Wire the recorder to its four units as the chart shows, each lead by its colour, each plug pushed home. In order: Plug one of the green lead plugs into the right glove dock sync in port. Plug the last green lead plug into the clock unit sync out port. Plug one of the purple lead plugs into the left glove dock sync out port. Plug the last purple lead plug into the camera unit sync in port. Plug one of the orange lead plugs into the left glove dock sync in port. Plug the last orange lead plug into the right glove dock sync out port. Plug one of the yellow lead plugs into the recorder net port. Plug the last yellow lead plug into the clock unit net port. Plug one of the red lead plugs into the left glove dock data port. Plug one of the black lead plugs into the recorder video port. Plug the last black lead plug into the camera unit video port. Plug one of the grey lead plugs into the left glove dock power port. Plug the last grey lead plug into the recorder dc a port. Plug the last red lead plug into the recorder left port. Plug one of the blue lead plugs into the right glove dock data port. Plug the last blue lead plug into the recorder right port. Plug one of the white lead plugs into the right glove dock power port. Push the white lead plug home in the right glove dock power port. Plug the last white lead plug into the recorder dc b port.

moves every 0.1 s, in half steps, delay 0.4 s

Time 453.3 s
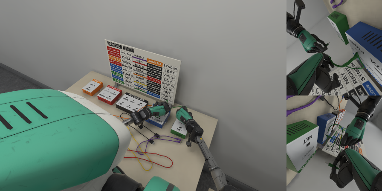C545 R559691416547528584413500549000t517536606i519554608m507545563r490543556l478542551e560652284 L524692430537507593407499537010t517471607i518435608m506456574r490460566l479461560e413677351

R504550498508502502500
R504564496506502504500t501506497i501494497
R504552498504500504500t501505497
R502538498504500502500
R500528498
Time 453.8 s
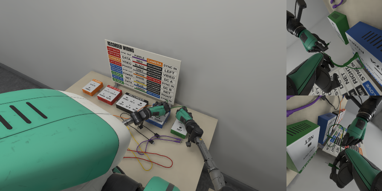C545 R559696416548526584413498550000t517536606i519554608m507545563r490543556l478542551e556658284 L524692430537507593407499537010t517471607i518435608m506456574r490460566l479461560e413677351

R498518498i501495497
R500510500
R500510500
R500510500
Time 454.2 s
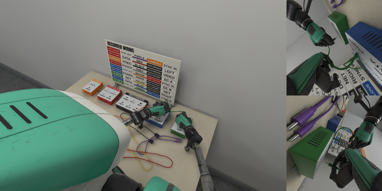C545 R560705415547525585413495550000t517535606i519554608m507545563r490543556l478542551e549665284 L524692430537507593407499537010t517471607i518435608m506456574r490460566l479461560e413677351

hold
hold
R500502498
hold
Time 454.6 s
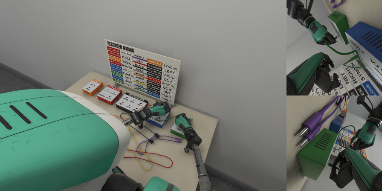C545 R560707416547525585413495550000t517535606i519554608m507545563r490543556l478542551e547666285 L524692430537507593407499537010t517471607i518435608m506456574r490460566l479461560e413677351

Rt500507497i501494496
R498502498t501510495i502491494
R496504496i502491495
R498508496
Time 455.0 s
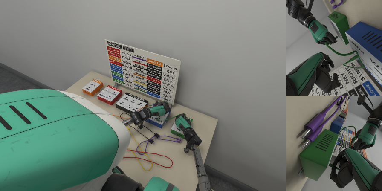C545 R560707415547525585413495550000t517535606i519554608m507545563r490543556l478542551e547666285 L524692430537507593407499537010t517471607i518435608m506456574r490460566l479461560e413677351

R500510498t502511494i502489493
R500514500t502513493i501487492
R500512500t503515492i502486490
R500514500t503516491i503484489
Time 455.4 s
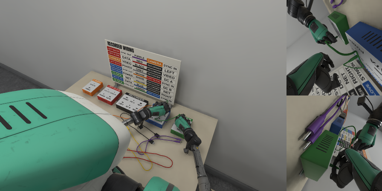C545 R559708415547525585413495550000t517536606i520554608m507545563r490543556l478542551e547666285 L524692430537507593407499537010t517471607i518435608m506456574r490460566l479461560e413677351

R500516498t504518490i503483488
R500518500
R500520500i504482487
hold
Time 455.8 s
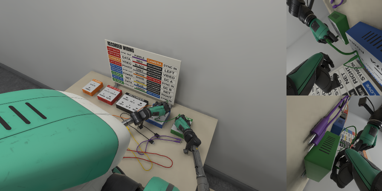C545 R559709415547525585413495550000t516536606i519555609m507545563r490543556l478542551e546667285 L524692429537507593407499537010t517471607i518435608m506456574r490460566l479461560e413677351

hold
hold
R500506500t505515491i504484488m500500501r500500501 L488472509494500502500
R500500500t504507496i502494494m500499505r500499504l501499503 L475444515488500503500
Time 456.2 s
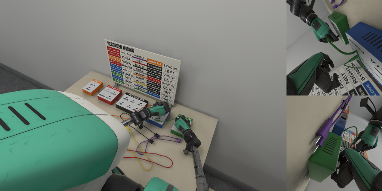C545 R559711415547525585413495550000t515537606i519555609m507545563r490543556l478542551e545668286 L524692429537507593407499537010t517471607i518435608m506456574r490460566l479461560e413677351

Rt503496500i500505498m500501507r500497509l501498507 L471436519486500505500
R498496498t502493501i499509499m500500507r500499506l500499505 L477452513488500505500
R491478480498504502500t501491502i498510500m500500506r500499503l500499503 L488470507e485488517
R486448463496512502500t500494501m500499505r500500502l500500502 Le496496504
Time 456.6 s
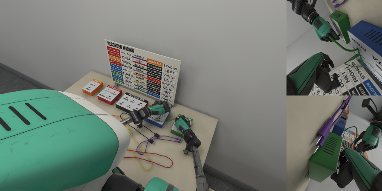C545 R559711415547525585413495550000t515537606i519555609m507544564r490543557l478541551e545668286 L522687431536511592407500537010t517471607i518435608m506456574r490460566l479461560e410676355

R478414455486526507500t500498500i499502500 L500498498498500500500
R474392455475536515500l500500502
R474404453463536526500t500501500i500499500r500500502e592382498
R474432451452528536500e568388511
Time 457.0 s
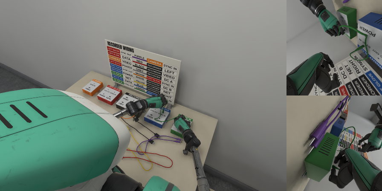C545 R558706411550527582415496553011t517529607i518565608m507544573r490541563l479540557e549666279 L519681433536517592407499537010t517471607i518435608m506456574r490460566l479461560e405673359

R474450451450520544500
R476454451452516546500
R476458453452514548500
R476458459456514546500
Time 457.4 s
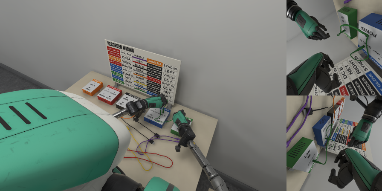C545 R554690402561547564429496570010t517529607i517565608m507544574r490540566l478540559e563651276 L519681433536518592407499537010t517471607i518435608m506456574r490460566l479461560e405673360

R483470475473508531500
R494486494489504514500
R500496502
hold
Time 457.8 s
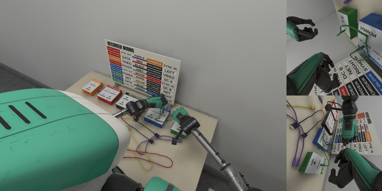C545 R548683391545582536439499579010t517529607i518565608m507544574r490540566l478540559e571635277 L519681433536518592407499537010t517471607i518435608m506456574r490460566l479461560e406672359

R506498496 L504500492498500500500t500497500i500503500
R540498466 L524508461480502507500t501495500i501505500
R577500429 L545516424461502514500i501506500e537508488
R600500408 L560518403451502520500i500505500e557510484
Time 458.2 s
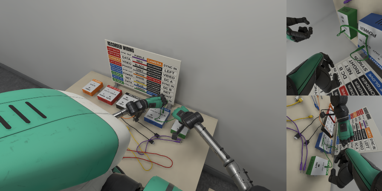C545 R546681388538588528441500581010t517529607i518565608m507544574r490540566l478540559e571632278 L519681433536518592407499537010t517471607i518435608m506456574r490460566l479461560e405672359

R602500406 L563522395449502520500t500498500e560500495
R594500416 L560522401449502520500e553480520
R577498429 L558526406449502520500t499498499e550464536
R546500458 L554538410449502520500t500500498i501503498e557464530
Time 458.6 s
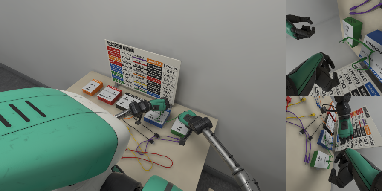C545 R558681377538588528441500581010t517529607i518565608m507544574r490540566l478540559e574628264 L526685420534540585407500538003t518466607i518441608m506456574r490460566l479461560e412674357

R519500485 L552548414453502520500t500500499i500500499
L545568426459502516500i500502499
L537584440467502513500t501496499i501504498m500500498r500499498l500499498
L524592457478502509500t501494497i501507497m500500497r500500497l501500497
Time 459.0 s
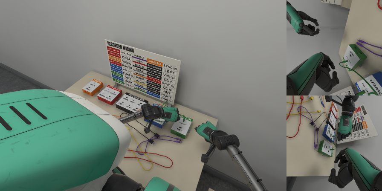C545 R574680362538588528441499581010t517529607i518565608m507544574r490540566l478540559e573622248 L538692399527571565408500539000t517464606i518442608m506456574r490460566l479461560e423669362

L515582473486500505500t500500501i500498501m500500501r500500501l500500501
L507552486i499496502r500500502l500500502
Lr500500502l500500502
hold
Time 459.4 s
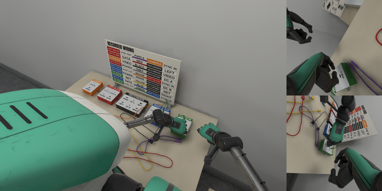C545 R574681362538588528441500581010t517529607i518565608m507544574r490540566l478540559e573622248 L545708386519587546408499540000t518462605i519446606m506456572r490460565l479461558e434668357

hold
hold
hold
hold
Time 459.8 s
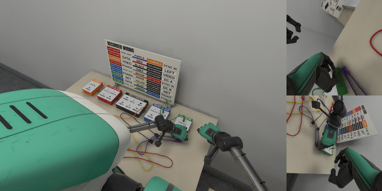C545 R574681362538588528441500581010t517529607i518565608m507544574r490540566l478540559e573622248 L546715384518588544408499540000t518464606i518443608m506456574r490460566l479461560e435668356

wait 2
L501514512524500489500
L505528520549500480500
L505540522559500477500
L507540520555500476500
L505542512539502484500
L504538504e505508480
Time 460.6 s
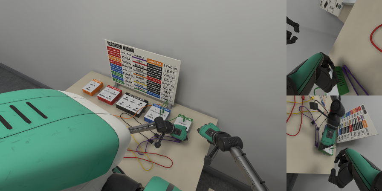C545 R574681362538588528441500581010t517529607i518565608m507544574r490540566l478540559e574622248 L547718387524579557408499540000t518464606i518443608m506456574r490460566l479461560e433671354

L498526496506500496500e502500496
L494516490502500498500e496502498
L491510482e490506496
L489508478e486510493
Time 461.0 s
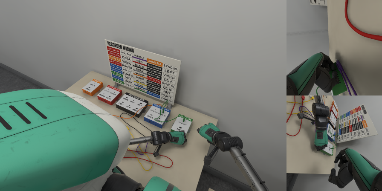C545 R574681362538588528441500581010t517529607i518565608m507544574r490540566l478540559e574622248 L548725390532558575408499540000t518464606i518443608m506456574r490460566l479461560e432675346

L485508469e481514487
L482508463t500499500
L480508459
L480508459
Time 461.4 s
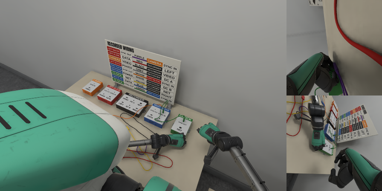C545 R574681362538588528441500581010t517529607i518565608m507544574r490540566l478540559e574622248 L547726387533557575409500540000t518464606i518442608m506456574r490460566l479461560e430675346

L482508461
L482508461
L482508459
L482506461
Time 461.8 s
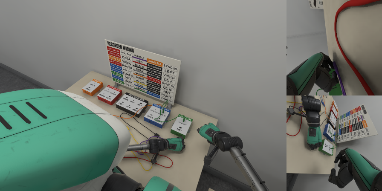C545 R574681362538588528441500581010t517529607i518565608m507544574r490540566l478540559e574622248 L544726381533557575409500540000t517464607i518442608m506456574r490460566l479461560e427678343

L489498479
L496484496498500504500
L500460504479498511500
L500436500457498518500
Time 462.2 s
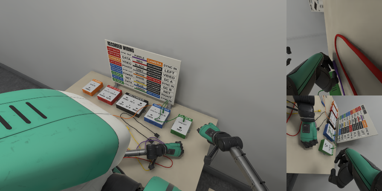C545 R574681362538588528441500581010t517529607i518565608m507544574r490540566l478540559e574622248 L541726373533557575409501540000t517464607i518442608m506456574r490460566l479461560e422681339

L496426490445500522500
L493426480443502524500
L493434478445502524500
L495444482451502520500
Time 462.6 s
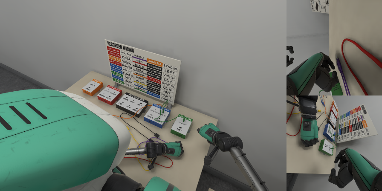C545 R574681362538588528441500581010t517529607i518565608m507544574r490540566l478540559e573622248 L540721372530565570408499539000t517463607i518442608m506456574r490460566l479461560e421680340

L497466488469500513500
L498486494486500505500
hold
hold
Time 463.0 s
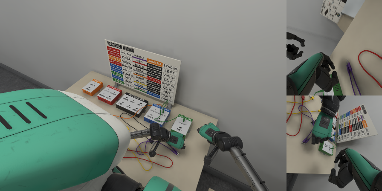C545 R574681362538588528441500581010t517529607i518565608m507544574r490540566l478540559e573622248 L538707367516591537408500540000t517463607i518442608m506456574r490460566l479461560e427673353

L489474512494476504500t500503500i500497500
L479452525486454505500t500508500i499492500e497490516
L475452531482442503500e493484530
L475470531482440501500e489488526
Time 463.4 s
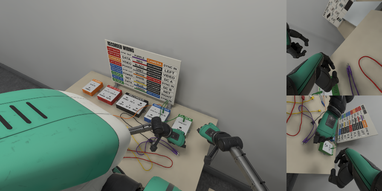C545 R574681362538588528441500581010t517529607i518565608m507544574r490540566l478540559e573622248 L538706366514594531408500540000t517463607i518442608m506456574r490460566l479461560e429672353

L475484529480440499500e492498508
L475490529482442499500e490496510
L475494529482442497500e490500504
L475494529482442495500e488500505
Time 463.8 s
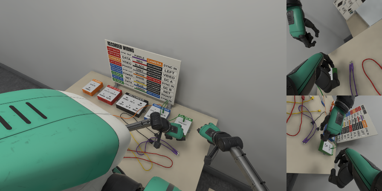C545 R574681362538588528441500581010t517529607i518565608m507544574r490540566l478540559e573621248 L534699371502597525401500511009t517470606i518435608m506456574r490460566l479461560e428671356

L473498529482442493500e484502505
L473502531484442491500e481500511
L473512529484440489500e480502505
L475524529487442487500e480510491
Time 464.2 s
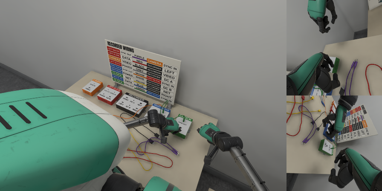C545 R574681362538588528441500581010t517529607i518565608m507544574r490540566l478540559e573621248 L528697376497599511405500470011t517471606i517434608m506456574r490460566l479461560e426670358

L477550525489446487500
L477578523491450488500
L483590517494462490500
L489584512496476494500
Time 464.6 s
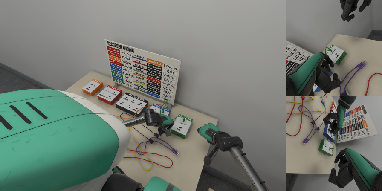C545 R574680362538588528441500581010t517529607i518565608m507544574r490540566l478540559e573621248 L523699383503600497429500430011t517471606i517434608m506456574r490460566l479461560e421671359

L494554506498488496500
hold
L500502500
hold
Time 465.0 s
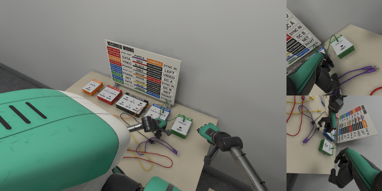C545 R574681362538588528441500581010t517529607i518565608m507544574r490540566l478540559e573621248 L520713386511599493449500414011t517471606i517434608m506456574r490460566l479461560e419675353

L502492498
L504452496500504498500
L510408490496508494500e501482534
L523392481493514488500e500472552
L535404472487522479500e498466556
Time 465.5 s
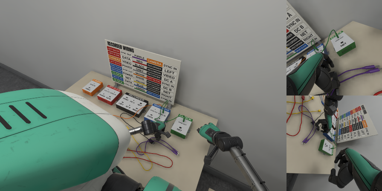C545 R574681362538588528441500581010t517529607i518565608m507544574r490540566l478540559e574621248 L519718387512599493452500412011t517471606i517434608m506456574r490460566l479461560e418677351

L550450462479532473500e497478532
L556502456475538469500e498494506
L550560460477532475500e499510486
L533594471483522481500e499516480
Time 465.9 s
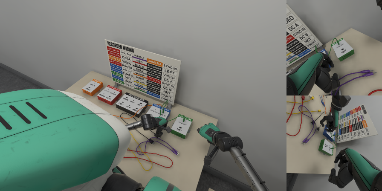C545 R574681362538588528441500581010t517529607i518565608m507544574r490540566l478540559e574622248 L523701384518598489446500416011t517471606i517434608m506456574r490460566l479461560e418672359

L519604483489512487500
L510592492494506492500
L504558494
hold
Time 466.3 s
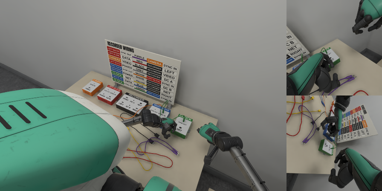C545 R574681362538588528441500581010t517529607i518565608m507544574r490540566l478540559e573621248 L532701376529591471430500429011t517471606i517434608m506456574r490460566l479461560e418672359

L500502500500500500500
hold
hold
L511520482
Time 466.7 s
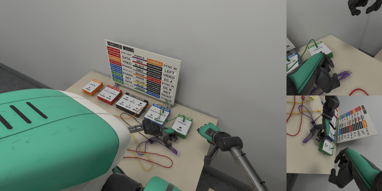C545 R574681362538588528441500581010t517529607i518565608m507544574r490540566l478540559e574622248 L535719373532588465426500433011t517471606i517434608m506456574r490460566l479461560e419674355

L519538467
L520544465500498500500
L513534477
L507526486
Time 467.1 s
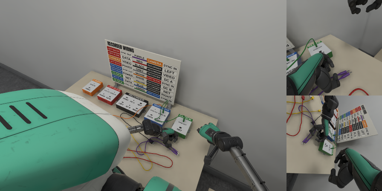C545 R574681362538588528441500581010t517529607i518565608m507544574r490540566l478540559e573622248 L535719373532588464426500433011t517471606i517434608m506456574r490460566l479461560e419674355

L500520496
L498518498
Lt499503503
Lt498504504
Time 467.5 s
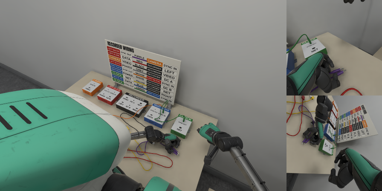C545 R574681362538588528441500581010t517529607i518565608m507544574r490540566l478540559e573622248 L539727367532588465426500433011t518471606i517434608m506456574r490460566l479461560e422676351

Lt498505504
Lt498506505
L498514496502500504500t498506506
L498514496513500515500t498506506
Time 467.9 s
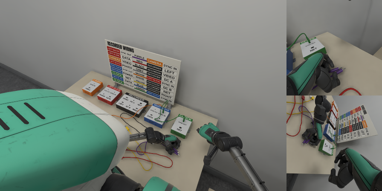C545 R574680362538588528441500581010t517529607i518565608m507544574r490540566l478540559e573622248 L539728367533588465426501432008t519468603i517434608m506456574r490460566l479461560e423676350

L498514496523500525500t497507506
L498514496519500521500
L498516498510500510500t497508506
hold
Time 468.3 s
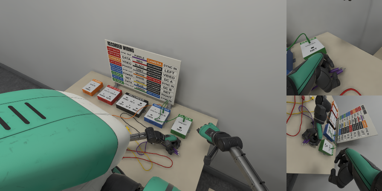C545 R574680362538588528441500581010t517529607i518565608m507544574r490540566l478540559e574622248 L539727367532588465426500432009t518469604i517434608m506456574r490460566l479461560e423676351

hold
Lt498508506
L496518498
L494512500
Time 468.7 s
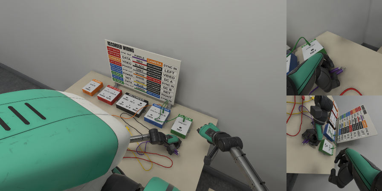C545 R574680362538588528441500581010t517529607i518565608m507544574r490540566l478540559e574622248 L539727367522594476426500433010t517470605i517434608m506456574r490460566l479461560e426675350

L492500508
L489482516
L489448526t501498499
L485442525t502495496
